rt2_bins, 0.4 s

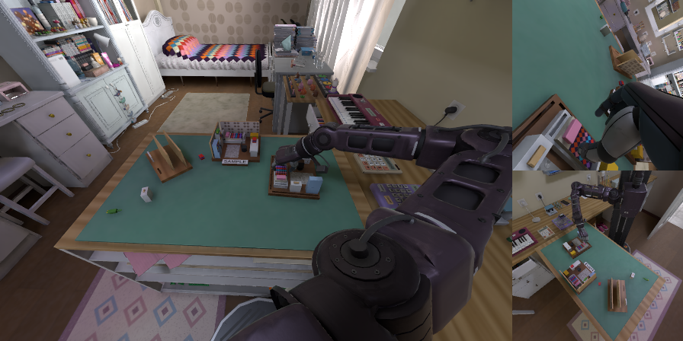R 385 -386 100, 21 -18 -96, 68 73 1, 27, tips 13 12 104, 12 67 105, 5 36 62, -8 34 55, -18 33 50. Base. Head -38 46. Camera 112 -55 532, 55 -43 -72, -62 -79 0

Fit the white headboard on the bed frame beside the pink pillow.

0 126 125 128 129 127 128 170 128 128 128 128 128 128 128 128 128 128 128 128 128 128 128 133 136 128 128 128
